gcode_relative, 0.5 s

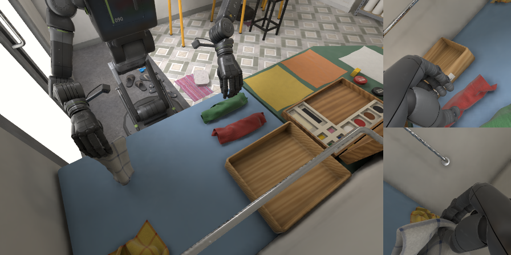R 623 -296 171, 64 3 -77, 77 4 64, 0, tips 15 39 123, 21 54 125, 4 54 125, -13 49 122, -27 51 109. L 603 166 152, 26 -9 -96, -91 33 -27, 24, tips 15 -27 124, 21 -67 125, 4 -66 125, -12 -67 122, -27 -69 109. Base. Camera 985 -205 663, -50 28 -82, 52 85 -2

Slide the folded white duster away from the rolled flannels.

T1 G91 G1 X-0.6 Y1.2 Z-0.2
